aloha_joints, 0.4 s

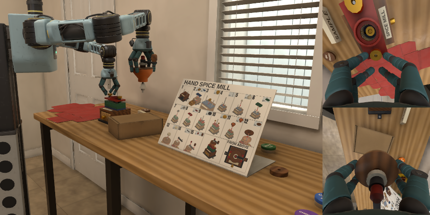R joints 92 40 -79 96 -87 102 -147, 490 -157 302, 0 0 -100, 92 39 0, 76, tips 19 -45 131, 19 47 131, -19 47 131, -19 -45 131. L joints 80 49 -94 121 -103 88 -104, 385 160 153, 0 8 -100, -100 -4 0, 30, tips 19 21 130, 19 -24 131, -19 -11 127, -19 13 128. Torso joints 819. Base. Camera 148 -1403 406, 32 92 -21, 95 -33 1
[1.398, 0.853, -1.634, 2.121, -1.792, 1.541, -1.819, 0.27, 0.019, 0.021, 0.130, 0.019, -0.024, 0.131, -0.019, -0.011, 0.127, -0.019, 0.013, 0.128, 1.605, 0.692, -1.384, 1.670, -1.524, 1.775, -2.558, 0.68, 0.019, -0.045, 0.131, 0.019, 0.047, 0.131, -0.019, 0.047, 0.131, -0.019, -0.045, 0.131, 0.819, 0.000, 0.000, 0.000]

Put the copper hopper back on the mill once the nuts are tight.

[1.349, 0.855, -1.581, 2.121, -1.728, 1.545, -0.679, 0.26, 0.019, 0.023, 0.131, 0.019, -0.023, 0.131, -0.019, -0.022, 0.130, -0.019, 0.022, 0.131, 1.608, 0.691, -1.382, 1.671, -1.522, 1.778, -2.556, 0.55, 0.018, -0.017, 0.128, 0.026, 0.005, 0.122, -0.012, 0.004, 0.122, -0.016, -0.005, 0.122, 0.819, 0.000, 0.000, 0.000]
